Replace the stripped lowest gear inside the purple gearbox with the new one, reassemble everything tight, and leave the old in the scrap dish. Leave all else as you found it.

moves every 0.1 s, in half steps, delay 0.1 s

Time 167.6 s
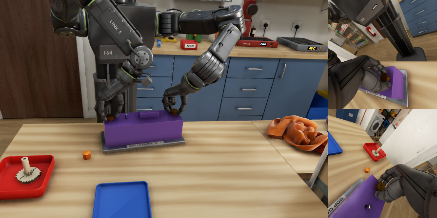C528 R464594410500600500410500456022t511523604i520558606m504557605r491536547l482535542e432500435 L514594425501600500585499447021t513477604i521443605m506442605r491464547l482465543e559527474

R498498505500372500500i500503500m501505500r500498505l500499502e414498473 L500496504498372501500i499495500r500502505l500502504
R498498505500368500500m501503501r500499504l501498505e384520457 L499496503499368503500m500499500r500501504l500501503e560498586
R497500504500370500500l500499503 L497496502499368503500i499499500l501502504
R497500502501374497500t500499501r501498503l501498503e367540463 L494498501499374503500r500500502l501501503e528470562
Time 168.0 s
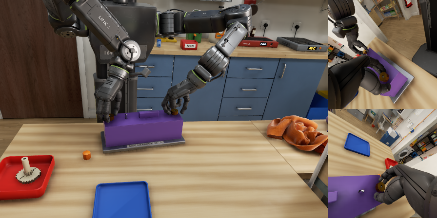C528 R464594411499600500461500408031t512518604i520561606m505562605r491535551l482533546e420498433 L515595426502600500599498515031t513482604i520438605m506438605r491466551l481466546e569527487

R497500504502382499500r501498503l501499502e352564462 L495498503498382501500l501501503e506446540
R497498504499390498500l501499502e345586466 L495496503497390502500r500500502e491436521
R496498500499398498500e354594477 L493496504497400504500r500500502e490458510
R495500498499404498500t500502500i500498500m500498500r499501502l500501502e369592491 L491496505499406503500m500501500r500501503l500500501e504504507
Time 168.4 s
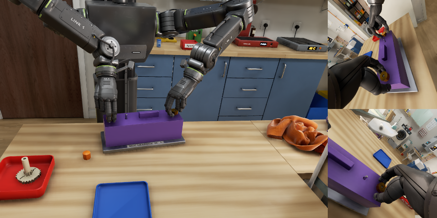C528 R464594411499600501526501403032t512517605i520561606m505561606r492533554l483532549e398507427 L515595426502600501568498573031t513482604i520439605m506439605r491466553l482467549e571519495

R495500498500400500500t500506500i500494500m500494500e383584504 L495496503499398503500t500496500i500504500m500505500e510538494
R496500497500390500500i500494500e404564513 L499496498497386499500r500500501
R496498497499406498500t500506500i500494500m500494500 L502494495494402501500t500496500i500504500m499500500
R498498497500440496500t501504499i500498499m500498499 L500494496494438501500t500496500i500499500
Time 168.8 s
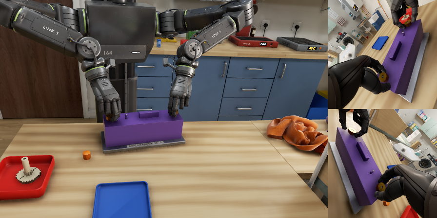C528 R464594411498600500575502434021t512522605i520556606m505557606r491534556l482533550e379520427 L514595427501600502518498598025t513479604i520441605m506441606r491466556l482467550e572521495

Rt501511496i499495498m500495497r500500498l500500498e481514504 L500496500496490500500m500498500
Rt501519493i499491497m500492496 L501498502499536498500t500499500i500499500m500501500
R501500502500516500500t501522492i499490497m500491496r500500497l501500498 L502500503500566500500t500495499i500504500m500504499r500500499l500500499
R501498502500540500500l501500498 L503500501500580500500t501487496i499509498m500508497r500500498l501500498e515506526
